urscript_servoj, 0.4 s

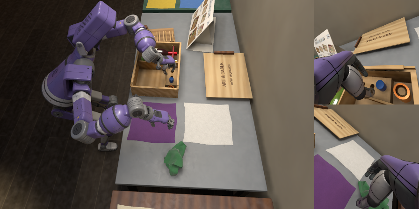R joints 109 88 -47 98 87 -80 10, 488 -471 183, 0 0 -100, 100 0 0, 60, tips 15 9 124, 21 84 125, 4 84 125, -12 85 122. L joints 138 1 -92 80 64 -99 101, 584 -80 129, 5 1 -100, -91 -42 -5, 20, tips 15 -23 124, 15 -71 125, 6 -44 74, -10 -40 66. Torso joints 289. Base. Camera 451 -1043 1202, 2 56 -83, 99 -10 -4
servoj([1.9024, 1.5343, -0.8195, 1.7096, 1.5149, -1.4018, 0.1680]) # right
rq_move(97) # right
set_thumb([0.015, 0.009, 0.124]) # right
set_index([0.021, 0.084, 0.125]) # right
set_middle([0.004, 0.084, 0.125]) # right
set_ring([-0.012, 0.085, 0.122]) # right
servoj([2.4162, 0.0090, -1.6005, 1.4001, 1.1249, -1.7303, 1.7689]) # left
rq_move(203) # left
set_thumb([0.015, -0.023, 0.124]) # left
set_index([0.015, -0.071, 0.125]) # left
set_middle([0.006, -0.044, 0.074]) # left
set_ring([-0.010, -0.040, 0.066]) # left
set_torso([0.289])
set_base([0.000, 0.000, 0.0000])

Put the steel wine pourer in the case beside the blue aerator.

servoj([1.9008, 1.5349, -0.8207, 1.7095, 1.5150, -1.3991, 0.1676]) # right
rq_move(96) # right
set_index([0.021, 0.083, 0.125]) # right
set_ring([-0.012, 0.084, 0.122]) # right
servoj([2.4706, 0.2439, -1.5400, 1.6683, 1.1763, -1.7679, 1.7541]) # left
rq_move(199) # left
set_thumb([0.015, -0.022, 0.124]) # left
set_index([0.015, -0.072, 0.125]) # left
